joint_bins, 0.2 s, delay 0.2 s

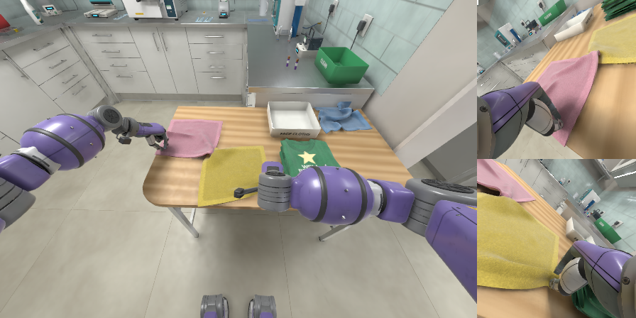R joints 76 38 -87 123 9 -98 88, 437 -104 823, 8 -15 -98, 99 -13 10, 0, tips 16 39 123, 17 56 124, 6 45 63, -10 43 56. L joints 79 48 -59 62 92 -51 -42, 609 313 821, 0 0 -100, -76 65 0, 0, tips 15 -40 123, 16 -56 125, 7 -44 67, -10 -41 60. Torso joints 432. Base. Head 0 52. Camera 161 0 1308, 62 0 -78, 0 -100 0

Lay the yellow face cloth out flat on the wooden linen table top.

128 128 128 128 128 128 128 0 128 128 128 128 128 128 128 128 128 128 128 128 131 126 127 130 124 127 135 4 128 130 128 128 127 128 128 128 130 128 128 130 128 128 128 128 128 128
